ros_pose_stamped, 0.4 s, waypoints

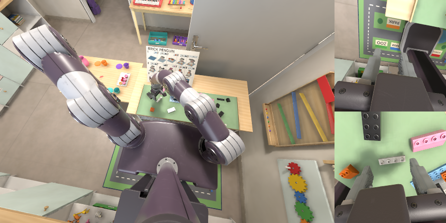R 437 163 71, -1 0 -100, 89 -46 0, 72. L 232 389 208, 0 0 -100, 0 -100 0, 36. Base. Camera -3 12 895, 36 6 -93, 16 -99 0
right_pose: {position: {x: 0.4374, y: 0.1629, z: 0.0709}, orientation: {x: -0.854, y: -0.520, z: 0.003, w: 0.001}}
right_gripper: {position: 0.0716}
left_pose: {position: {x: 0.2321, y: 0.3889, z: 0.2085}, orientation: {x: 1.000, y: -0.002, z: -0.002, w: 0.002}}
left_gripper: {position: 0.0356}
base: {forward: 0.0000, left: 0.0000, turn_left: 0.000}

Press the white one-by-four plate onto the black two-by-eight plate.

right_pose: {position: {x: 0.4393, y: 0.1618, z: 0.0246}, orientation: {x: -0.862, y: -0.507, z: 0.003, w: 0.002}}
left_pose: {position: {x: 0.2321, y: 0.3889, z: 0.2083}, orientation: {x: 1.000, y: -0.002, z: -0.002, w: 0.002}}
